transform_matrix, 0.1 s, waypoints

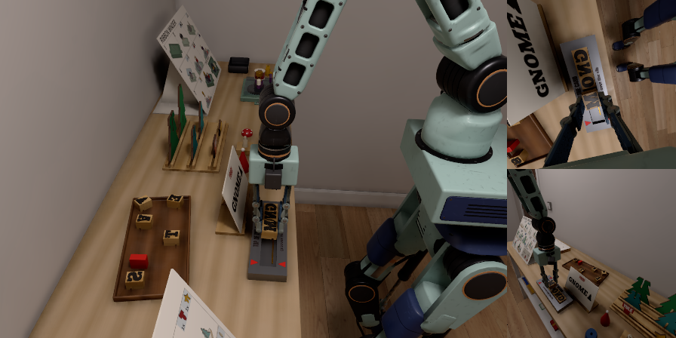R 396 77 868, -1 0 -100, -100 -2 1, 33. Base. Camera 406 771 1489, 4 -82 -57, -100 -6 3
matrix: 0.018 -1.000 -0.008 0.396 -1.000 -0.018 0.004 0.077 -0.004 0.008 -1.000 0.868; gripper: 0.033
base: 0.000 0.000 0.000

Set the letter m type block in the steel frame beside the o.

matrix: -0.001 -1.000 -0.007 0.395 -1.000 0.001 0.005 0.077 -0.005 0.007 -1.000 0.856; gripper: 0.000
